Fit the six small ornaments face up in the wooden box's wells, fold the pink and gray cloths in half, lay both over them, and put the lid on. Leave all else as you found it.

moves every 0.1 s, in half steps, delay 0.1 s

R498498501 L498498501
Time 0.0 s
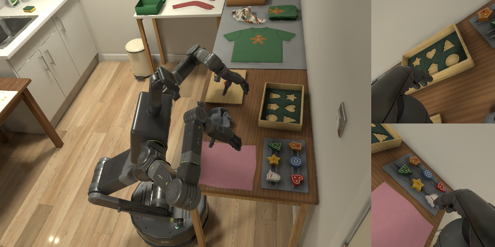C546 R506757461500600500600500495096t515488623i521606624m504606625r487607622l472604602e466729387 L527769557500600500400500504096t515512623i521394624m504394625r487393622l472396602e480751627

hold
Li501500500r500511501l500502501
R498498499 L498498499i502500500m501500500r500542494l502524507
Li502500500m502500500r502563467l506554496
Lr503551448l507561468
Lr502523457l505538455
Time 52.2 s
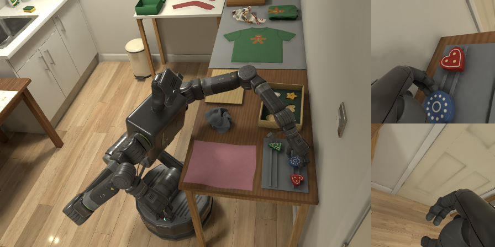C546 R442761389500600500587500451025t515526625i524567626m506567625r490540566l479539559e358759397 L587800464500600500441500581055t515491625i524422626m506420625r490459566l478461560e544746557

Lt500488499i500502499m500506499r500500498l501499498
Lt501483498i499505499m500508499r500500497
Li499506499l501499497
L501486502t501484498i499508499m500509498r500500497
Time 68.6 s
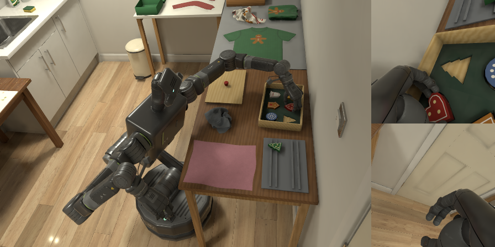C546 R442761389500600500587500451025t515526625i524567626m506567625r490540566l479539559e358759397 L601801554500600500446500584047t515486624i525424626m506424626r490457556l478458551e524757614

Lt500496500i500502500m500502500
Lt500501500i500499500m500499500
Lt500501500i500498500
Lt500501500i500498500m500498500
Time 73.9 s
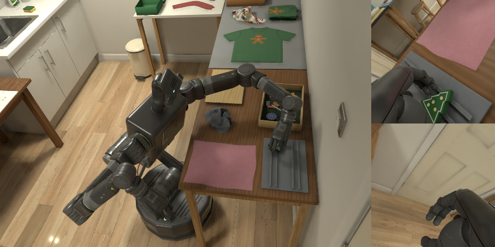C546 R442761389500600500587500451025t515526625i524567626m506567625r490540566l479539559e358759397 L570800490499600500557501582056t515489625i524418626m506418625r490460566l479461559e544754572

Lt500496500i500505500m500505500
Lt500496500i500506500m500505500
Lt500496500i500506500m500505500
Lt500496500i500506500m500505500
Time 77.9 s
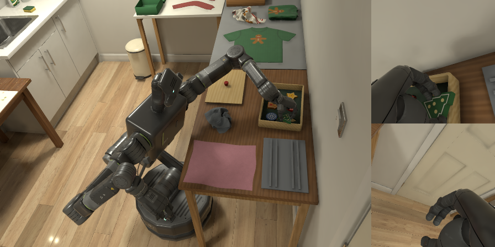C546 R442761389500600500587500451025t515526625i524567626m506567625r490540566l479539559e358759397 L588787523500600499403500474032t515478624i524433626m507431625r490457556l478458551e535737591

L515498531500438500500e511488461
L515500531500438500500e511488459
L513500530500438500500
L512502526502440499500
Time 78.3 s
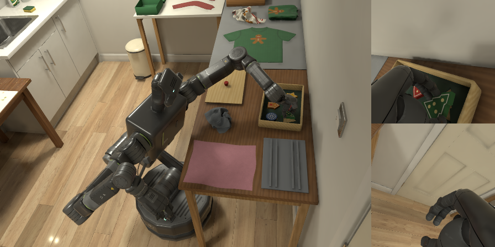C546 R442761389500600500587500451025t515526625i524567626m506567625r490540566l479539559e358759397 L592787529500600499423500436032t515478624i524433626m507431625r490457556l478458551e537735584

L511508522502450499500
L510516520500464500500
L506528513500482500500
L502534508
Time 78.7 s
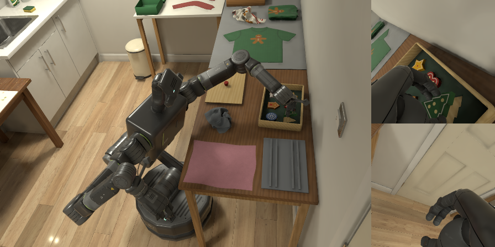C546 R442761389500600500587500451025t515526625i524567626m506567625r490540566l479539559e358759397 L594789533500600500450500413032t515478624i524433626m507431625r490457556l478458551e539736578

L499526502
hold
Lt502485497m499508497
hold
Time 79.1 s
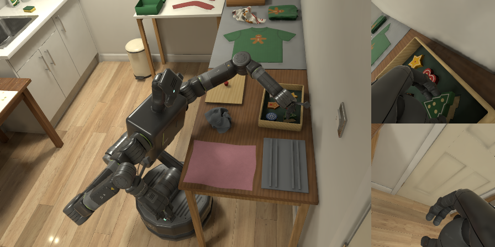C546 R442761389500600500587500451025t515526625i524567626m506567625r490540566l479539559e358759397 L595794534501600500453500412032t515478624i524433626m507431625r490457556l478458551e540738578

hold
L499508504500496500500
L501520504500494500500
L501522504500494500500
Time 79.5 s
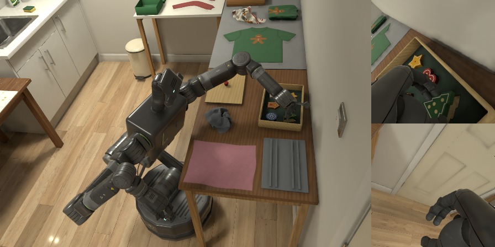C546 R442761389500600500587500451025t515526625i524567626m506567625r490540566l479539559e358759397 L595795534501600500453500412032t516479624i524433626m506431625r490457556l478458551e540739578

L501514502
L499508502e499496498
L498508501
L498508501
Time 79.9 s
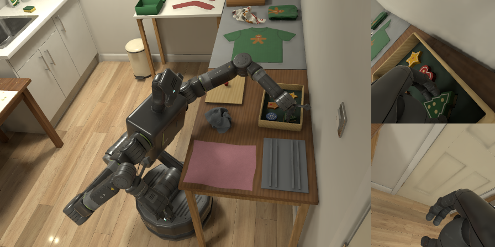C546 R442761389500600500587500451025t515526625i524567626m506567625r490540566l479539559e358759397 L595799534500600500456500410032t516479624i524433626m506431625r490457556l478458551e541740577

L499510502
hold
L499500502
Lt500485497m500507498
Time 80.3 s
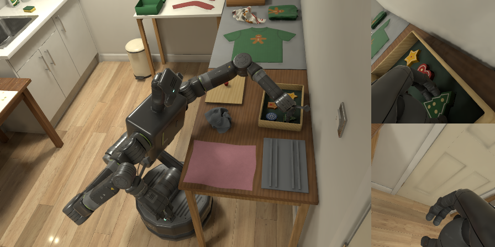C546 R442761389500600500587500451025t515526625i524567626m506567625r490540566l479539559e358759397 L595801534500600500456500410032t516479624i524433626m506431625r490457556l478458551e541740577

hold
hold
Lt500492499i499504499m500504499
Lt501500500i500501500m500501500
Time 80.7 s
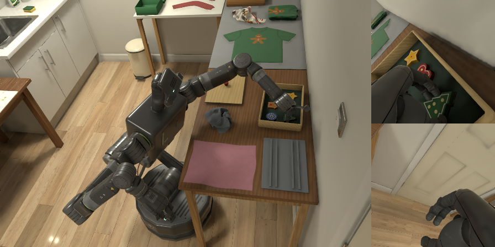C546 R442761389500600500587500451025t515526625i524567626m506567625r490540566l479539559e358759397 L595801534501600500456500410032t516479625i524433626m506431625r490457556l478458551e541740577

Lt500501500i500499500m500499500
Lt500501500i500498500m500498500
Lt500501500i500497500m500497500
Lt500502500i500497500m500497500
Lt500507500i500491500m500493500r500502504l501502502
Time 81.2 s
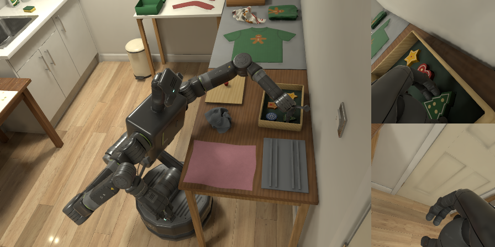C546 R442761389500600500587500451025t515526625i524567626m506567625r490540566l479539559e358759397 L595801534501600500456500410038t516481625i524429626m506428625r490457556l478458551e541740577

Lt499504500r500501503l500501503
Lr500502507l501502505
Lr500500504l500501504
L498490501r500500504
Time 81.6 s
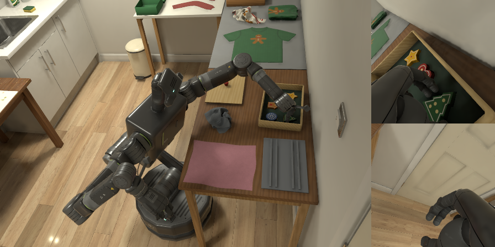C546 R442761389500600500587500451025t515526625i524567626m506567625r490540566l479539559e358759397 L595801534501600500456500410049t515486625i524421626m506422625r490459562l478460556e541740577

L498476501r500500502l500500502
L500460500r500500502
L499450502l501500502
L499448502r500500501
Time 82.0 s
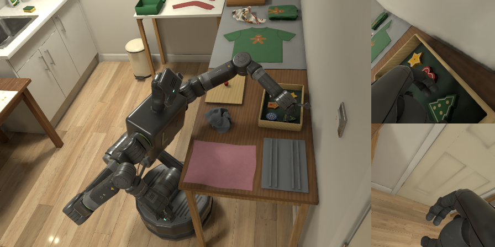C546 R442761389500600500587500451025t515526625i524567626m506567625r490540566l479539559e358759397 L595795534501600500456500410049t515486625i524421626m506422625r490459564l478460558e540739577

L498456501r500501501
L498472501
Lr500501501
hold
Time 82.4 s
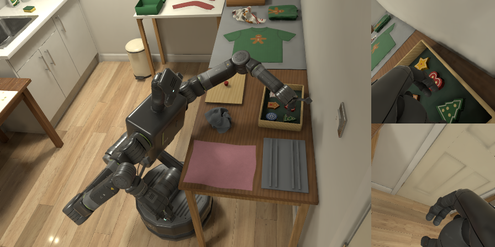C546 R442761389500600500587500451025t515526625i524567626m506567625r490540566l479539559e358759397 L595788534500600500456500410049t515486625i524421626m506422625r490459565l479460559e540736577

hold
R499494502 L499494502
R497484503e497486503 L499482502e501502502
R495472504499500498500e493472504 L499470502498500499500e499500504
R495460504e490456507 L497458503e497492503
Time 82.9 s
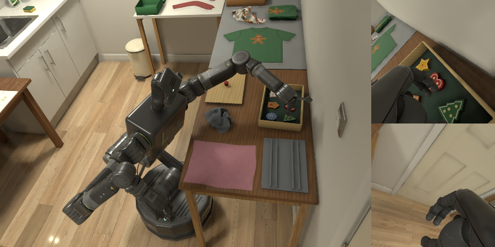C546 R442758389500600500587500451025t515526625i524567626m506567625r490540566l479539559e358756397 L595785534501600500456500410049t515486625i524421626m506422625r490460566l479460559e539736578

R495452504e492446507 L495454506e495484497
R499444502e495440504 L499444502e494478493
R501440502e501440502 L498442501e493476492
R501450502e499448502 L500450500e493474492
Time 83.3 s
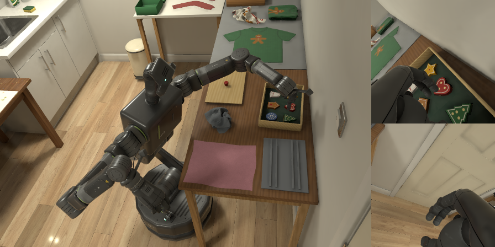C546 R441747390501600500587499451025t515526625i524567626m506567625r490540566l479539559e356745398 L594774535501600499456500410049t515486625i524421626m506422625r490460566l479460559e538732577

R499458502e495454504 L500460500e494474493
R499462502e493458504 L501462502e492474494
R499464502e493460504 L499464502e493474496
R498466501e493462504 L499466502e492476494
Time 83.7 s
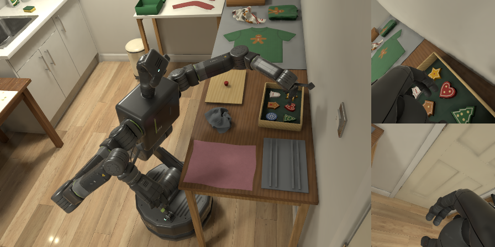C546 R441740390501600500587499451025t515526625i524567626m506567625r490540566l479539559e356738399 L594767535501600499456500410049t515486625i524421626m506422625r490460566l479460559e537728576

R498464501e497462503 L498466501e491478492
R500464500e499464502 L498466501e491476492
R501464502e500466500 L499464502e492474494
R499464502e502470499 L499464502e492476494
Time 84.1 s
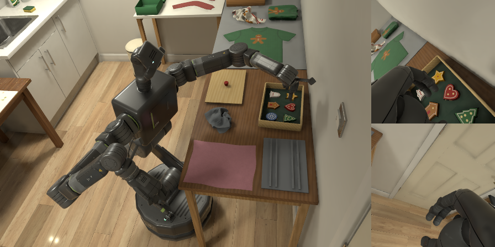C546 R441734390500600500587500451025t515526625i524567626m506567625r490540566l479539559e355730399 L594760534501600499456500410049t515486625i524421626m506422625r490460566l479460559e536723575

R499468502e502472499 L498470501e492478494
R501468502e502472499 L500468500e491478492
R501462502e501464502 L501462502e493472492
R499456502e501458502 L499458502e493468492
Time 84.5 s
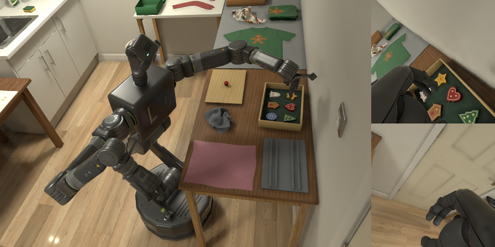C546 R442727390501600500587499451025t515526625i524567626m506567625r490540566l479539559e356724399 L595754534501600499456500410049t515486625i524421626m506422625r490460566l479460559e535718573

R499458502e499460502 L499462502e493470492
R501460502e502460501 L501460502e493472490
R500456500e502458501 L501458502e493470490
R500452500e502454501 L500454500e493468490
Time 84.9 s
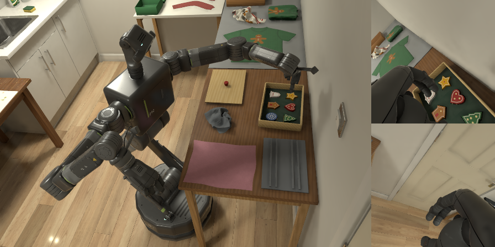C546 R442719390500600500587499451025t515526625i524567626m506567625r490540566l479539559e356716400 L595746534501600499456500410049t515486625i524421626m506422625r490460566l479460559e533712572

R501454502e502454501 L498456501e493464490
R501462502e499456502 L499462502501500502500e493464492
R501470502501500502500e497464503 L501470502e496468493
R498482501e500478500 L500484500e496480495
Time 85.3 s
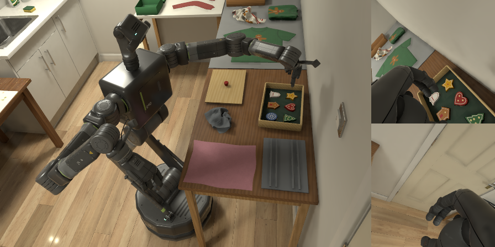C546 R442711389500600500587500451025t515526625i524567626m506567625r490540566l479539559e356707400 L595738534500600499456500410049t515486625i524421626m506422625r490460566l479460559e532705570

Re504494501
L499496502
hold
hold
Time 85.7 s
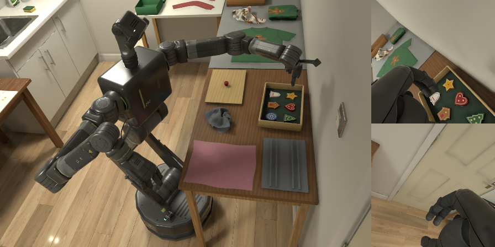C546 R442710389499600500587501451025t515526625i524567626m506567625r490540566l479539559e356705400 L595737534500600500456500410049t515486625i524421626m506422625r490460566l479460559e531702569

hold
hold
B497501506
B490502519
B481503536
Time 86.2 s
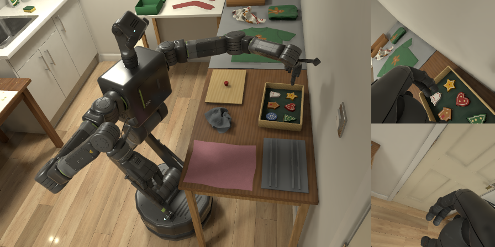C546 R443710390499600500588501453025t515526625i524567626m506567625r490540566l479539559e356705400 L594737536500600500457500410049t515486625i524421626m506422625r490460566l479460559e531702570

R495492510 B472504551
B467504560
B464505566
B463505567
